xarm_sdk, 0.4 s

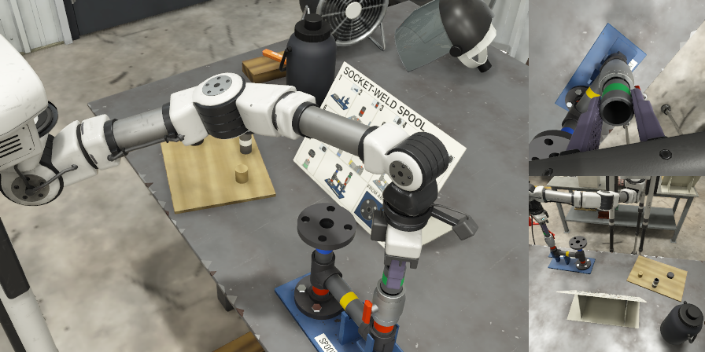R 577 -547 290, 0 0 -100, -78 -63 0, 32. Base. Camera 13 -904 1045, 48 58 -66, 76 -65 -1
arm.set_servo_cartesian([577.0, -547.4, 289.8, 180.0, 0.2, -51.0])
arm.set_gripper_position(250)
base.move(0.0, 0.0, 0.0)

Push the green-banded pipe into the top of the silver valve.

arm.set_servo_cartesian([577.1, -547.4, 282.8, 180.0, 0.1, -51.0])
arm.set_gripper_position(0)
base.move(0.1, 0.1, 0.0)
